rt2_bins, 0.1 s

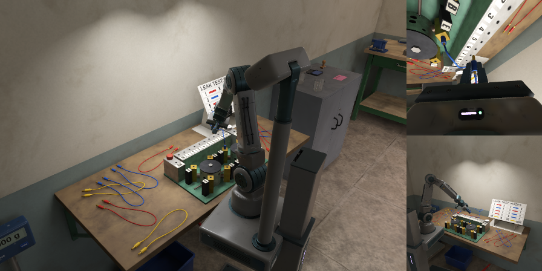R 422 -331 224, 42 -41 -81, 87 43 23, 12. Base. Camera -320 988 1094, 45 -73 -52, -85 -53 1

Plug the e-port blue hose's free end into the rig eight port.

0 129 118 126 122 131 134 255 128 128 128
